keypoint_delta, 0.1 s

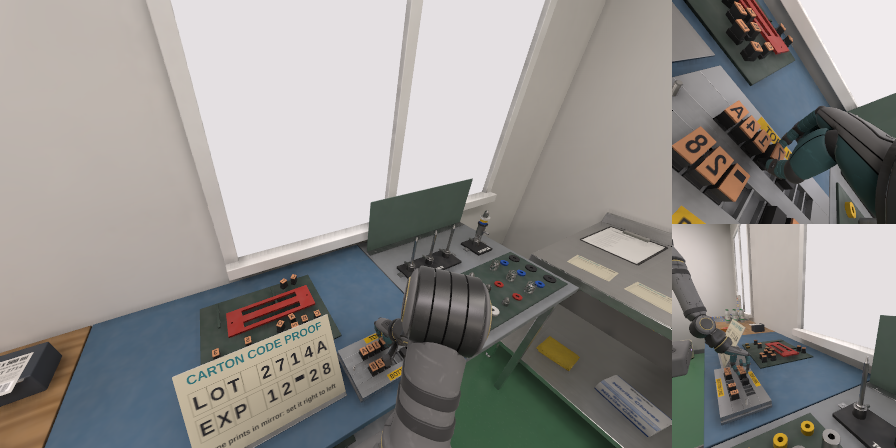R 142 690 458, 8 99 9, -46 -4 89, 9, tips 13 24 104, 13 53 105, 6 37 53. Base. Head -26 31. Camera 742, 0 52 85, 100 0 0

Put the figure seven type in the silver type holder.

R491506496508498511515499496t501514496i502486495m500500501 B500500500
